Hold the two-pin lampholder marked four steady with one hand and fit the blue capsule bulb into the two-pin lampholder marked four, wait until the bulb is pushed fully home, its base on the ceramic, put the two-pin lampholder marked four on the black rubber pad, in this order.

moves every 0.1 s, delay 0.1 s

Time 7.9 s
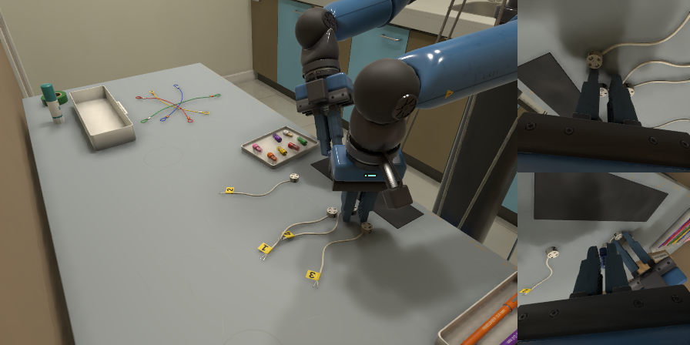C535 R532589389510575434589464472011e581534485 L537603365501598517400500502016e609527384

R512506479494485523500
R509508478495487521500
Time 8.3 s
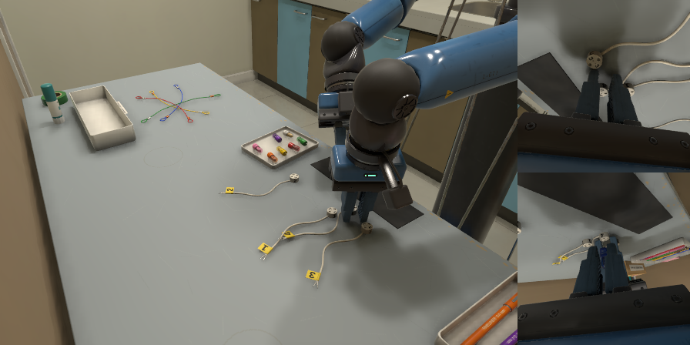C535 R537592379500571430600496496011e582534485 L537603365501598517400500502016e609527384

R500510482
R500507488
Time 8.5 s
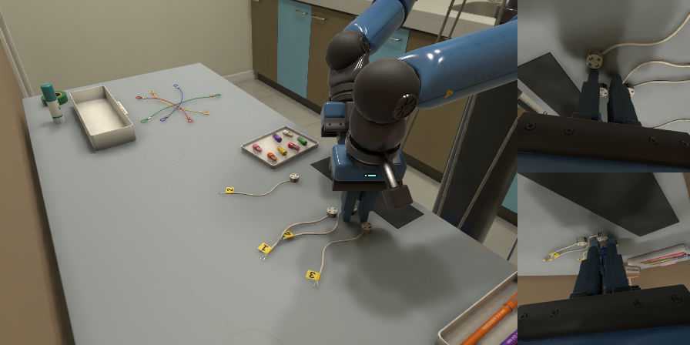C535 R538594374498570429600500498011e580533481 L537603365501599517400500502016e609527384

R500503494500500500500
hold
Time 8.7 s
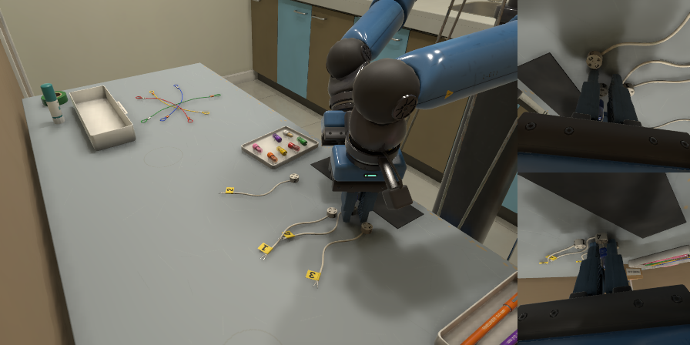C535 R537596371499570429600500498011e578533479 L537603365501598517400500502016e609527384

hold
R500500500
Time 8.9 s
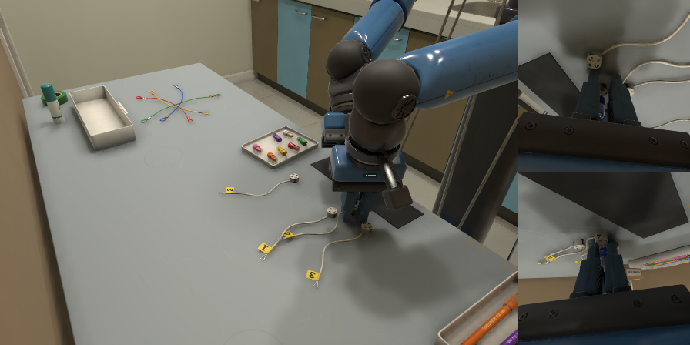C535 R537596371499570429600500498011e578533478 L537603365501598517400500502016e609527384

R499501499
hold
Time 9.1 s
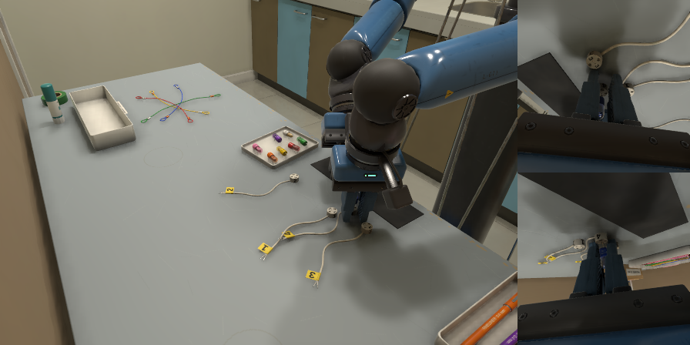C535 R537596371499570429600500498011e578533478 L537603365501599517400500502016e609527384

hold
hold
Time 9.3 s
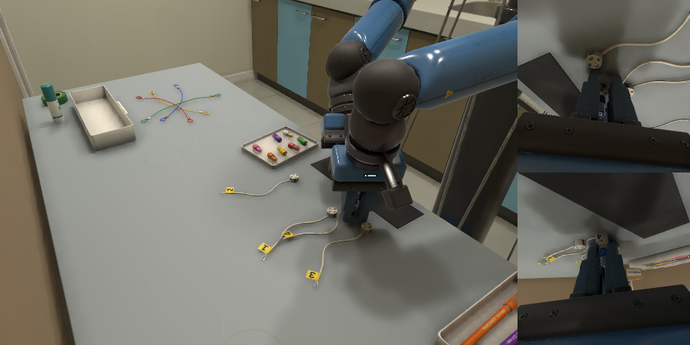C535 R537597370499570429600500498011e578533478 L537603365501598517400500502016e609527384

R500501500
R500503500
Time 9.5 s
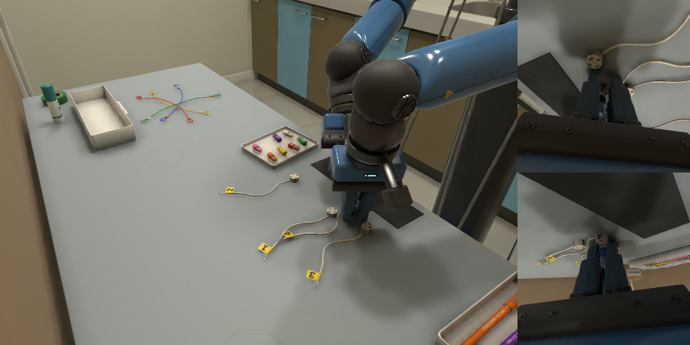C535 R537597370499570429600500498011e578533478 L537603365501598517400500502016e609527384

R500503500
R500504500
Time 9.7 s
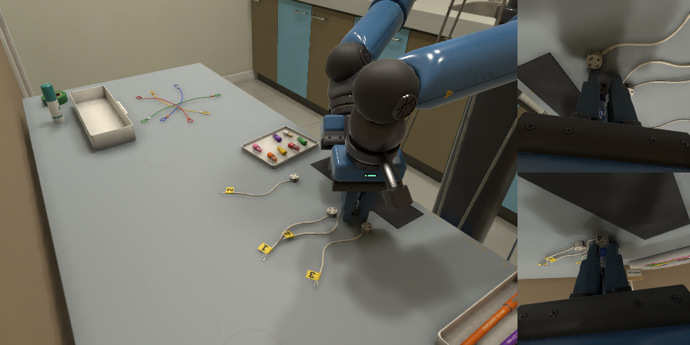C535 R537597370499570429600500498011e578533478 L537603365501599517400500502016e609527384

hold
hold
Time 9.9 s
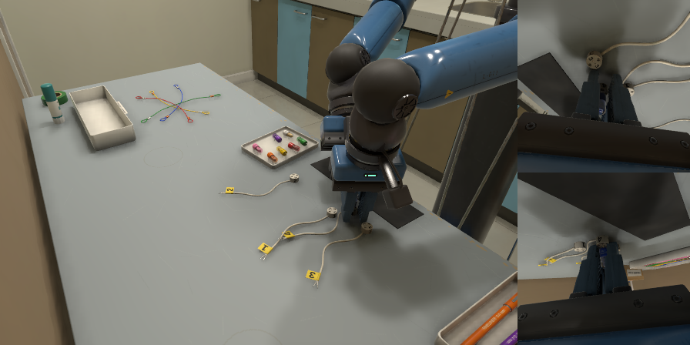C535 R537598370499570429600500498011e578533477 L537603365500599517400500502016e609527384

hold
R500503501
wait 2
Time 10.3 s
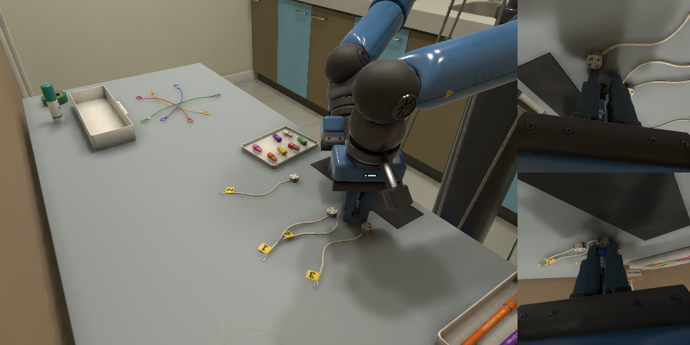C535 R537598370499570428600500498011e578533477 L537603365500599517400500502016e609527384

R501503500
R501504500
R501504501501499500500
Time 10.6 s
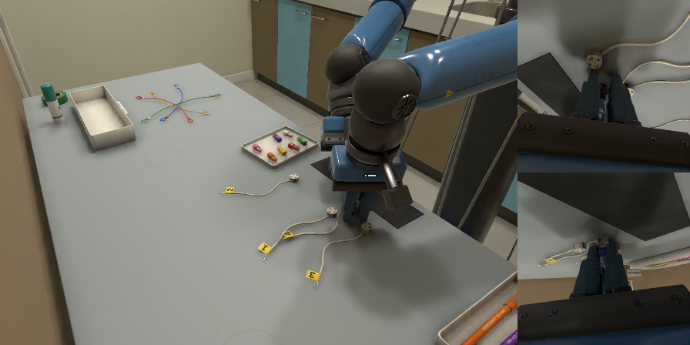C535 R537598370498570428600500498011e578533477 L537603365501599517400500502016e609527384

R501504501
R501505501
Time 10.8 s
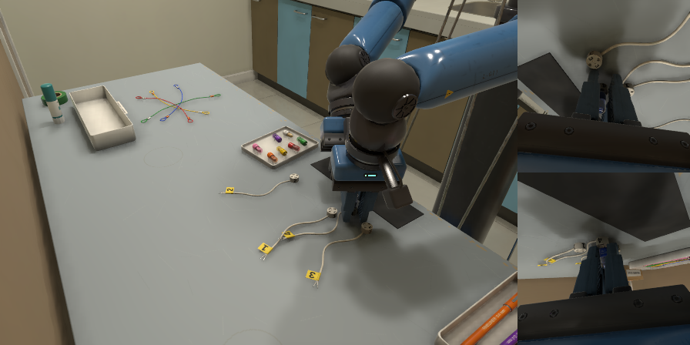C535 R537598370499570428600500499011e578533477 L537603365501599517400500502016e609527384

hold
R501505501
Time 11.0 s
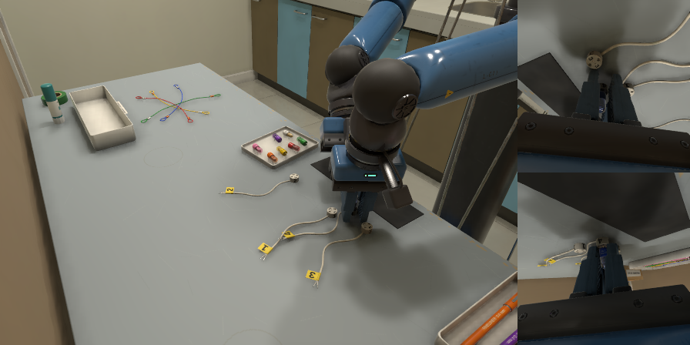C535 R537598370499570428600500499011e578533477 L537603365500599517400500502016e609527384

R501505500500500500500
hold
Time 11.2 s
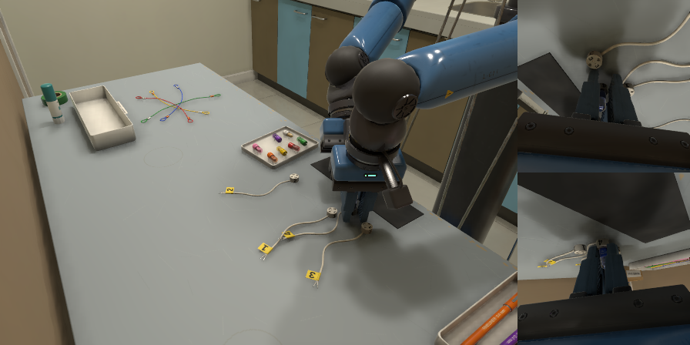C535 R537599370499570428600500499011e578533477 L537603365501599517400500502016e609527384

R500504500500500500500
R500505500500500500500
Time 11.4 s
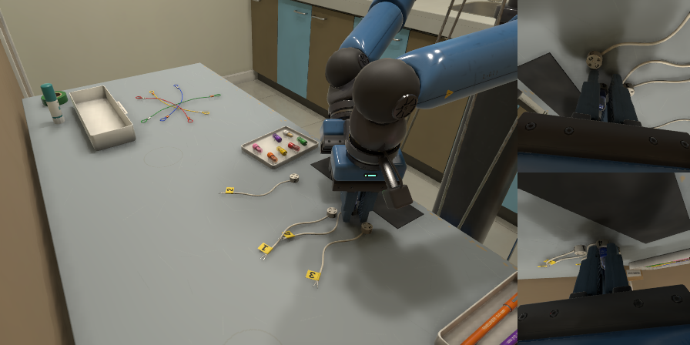C535 R537599370498569428600501498011e578533477 L537603365500599517400500502016e609527384

R500505500500500500500
R501506501500500500500
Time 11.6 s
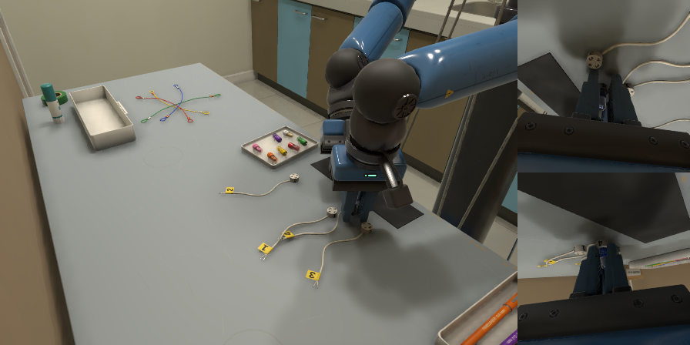C535 R537599370498568427600501498011e578533477 L537603365500599517400500502016e609527384

hold
R501507500500500499500
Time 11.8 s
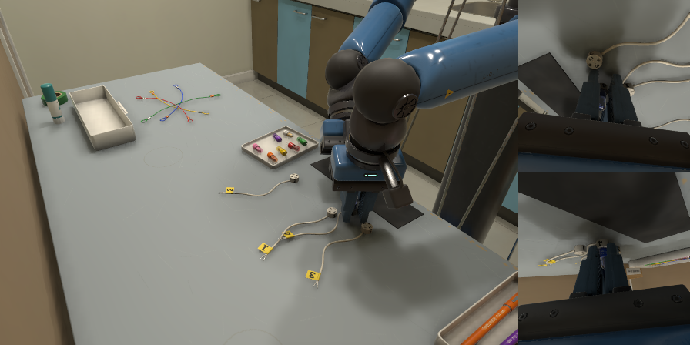C535 R537599370498567426600501498011e578533478 L537603365500599517400500502016e609527384

hold
R501506501501499500500
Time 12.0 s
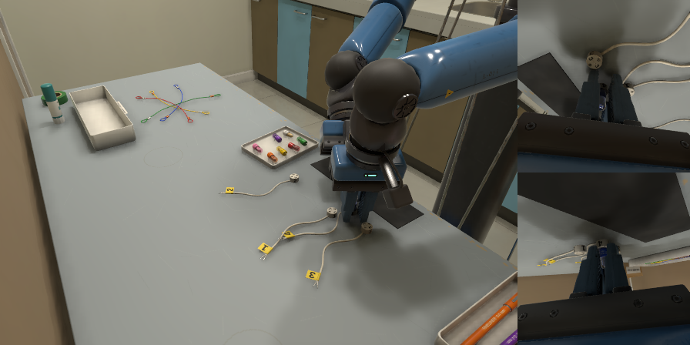C535 R537599370499566425600500498011e578533478 L537603365500599517400500502016e609527384

R501506501500499500500
R500500499500500500500 L500500499500500500500
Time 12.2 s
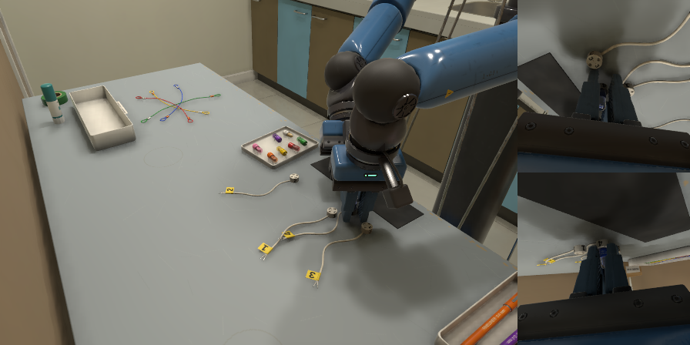C535 R537599370499565424600501499011e578533478 L537603365500599517400500502016e609527384

hold
hold
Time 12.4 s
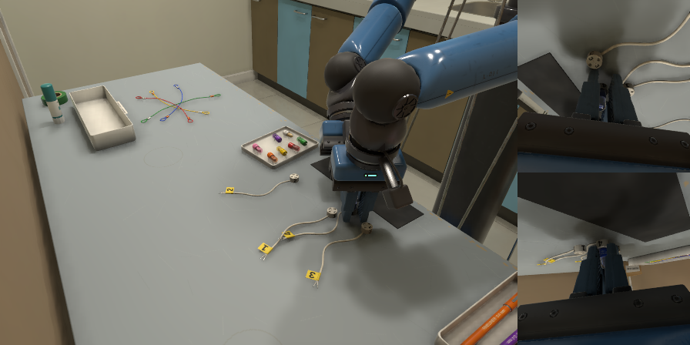C535 R537599370499565424600501499011e578533478 L537603365500599517400500502016e609527384

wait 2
R500500500500500500514
R500500500500500500510
hold
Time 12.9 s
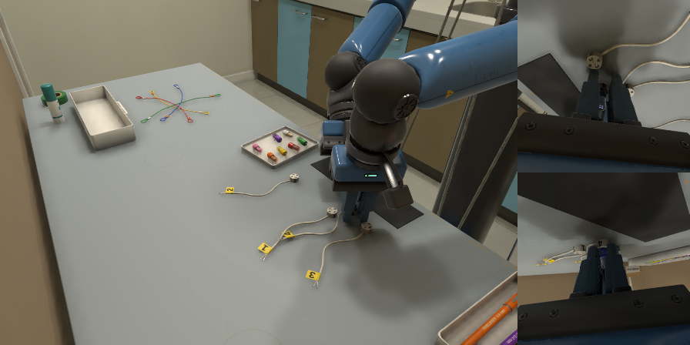C535 R537599370499565424600501499011e578533478 L537603365500599517400500502016e609527384

hold
R500499501
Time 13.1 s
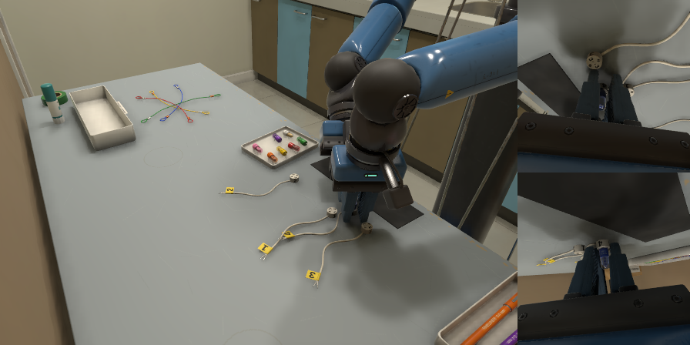C535 R537599370499565424600501499021e578533478 L537603365500599517400500502016e609527384

R500493509
R499487518501500500500
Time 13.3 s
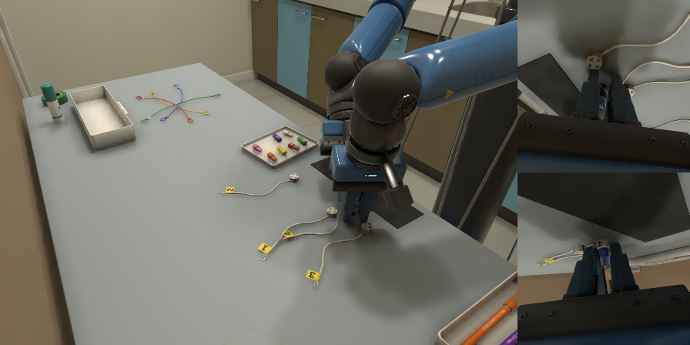C535 R537599370499565424600501499021e578533478 L537603365500599517400500502016e609527384

R497483526502500500500
R495482532504501501500
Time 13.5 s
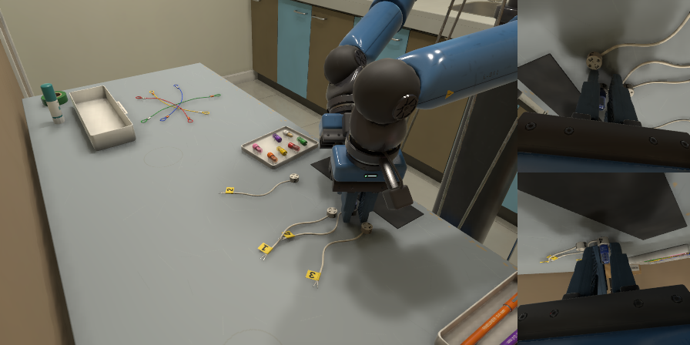C535 R537596374499566425600501499021e580534482 L537603365500599517400500502016e609527384

R493485534509501503500 L500494501
R490489533513502504500 L502488502
